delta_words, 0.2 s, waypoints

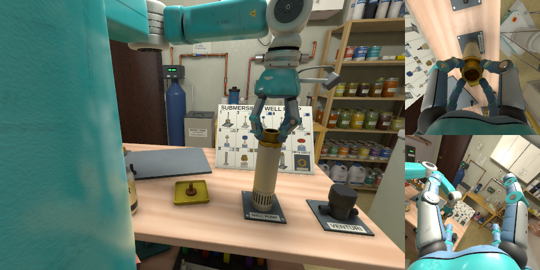R 246 -292 67, -21 7 97, 95 25 19, 126, tips 0 -73 123, 72 0 123, 0 72 123, -72 0 123. L 145 113 342, -1 100 -1, 43 0 -90, 41, tips 0 27 123, 27 0 124, 0 -27 123, -28 0 124. Base. Head 60 19. Camera 306, 0 33 95, 100 0 0

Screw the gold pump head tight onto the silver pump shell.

R right 0 L up 1 ccw 27 open 1t500500500i500500500m500500500r501500500
